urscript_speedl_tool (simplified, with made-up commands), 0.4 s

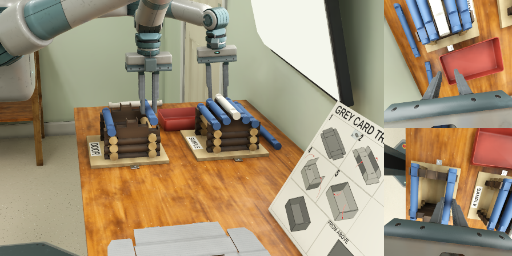R -118 492 1570, 0 100 -1, 97 0 23, 23. L 98 519 1828, 7 100 0, -100 7 -7, 40. Base. Camera 620, 1 33 94, 100 -2 0

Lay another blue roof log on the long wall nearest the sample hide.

right: speedl(in_tool([0.000, -0.001, 0.001, 0.00, 0.00, 0.00]), a=5)
right: rq_move(255)
left: speedl(in_tool([-0.109, -0.136, 0.047, 0.04, 0.00, 0.04]), a=5)
left: rq_move(176)
set_base([0.000, 0.000, 0.000])
